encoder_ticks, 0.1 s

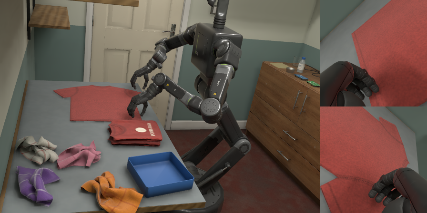R joints 40 53 -70 134 18 -83 76, 354 -172 51, 0 1 -100, 100 -1 0, 38, tips 15 21 124, 21 73 125, 4 73 125, -12 74 122, -27 76 109. L joints 28 41 -49 119 18 -80 55, 427 172 35, 1 0 -100, -100 1 -1, 34, tips 15 -22 124, 21 -71 125, 4 -72 125, -12 -72 122, -28 -74 109. Torso joints 341. Base. Camera 777 1721 784, -26 -88 -40, -96 23 13
2501,2651,1246,3570,2248,1099,2918,38,15,21,124,21,73,125,4,73,125,-12,74,122,-27,76,109,2366,2517,1496,3403,2250,1138,2677,34,15,-22,124,21,-71,125,4,-72,125,-12,-72,122,-28,-74,109,341,0,0,2048

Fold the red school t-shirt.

2480,2647,1236,3542,2219,1128,2922,38,15,21,124,21,74,125,4,74,125,-12,74,122,-27,76,109,2364,2510,1490,3388,2245,1142,2674,34,15,-22,124,21,-71,125,4,-72,125,-12,-72,122,-28,-74,109,341,0,0,2048
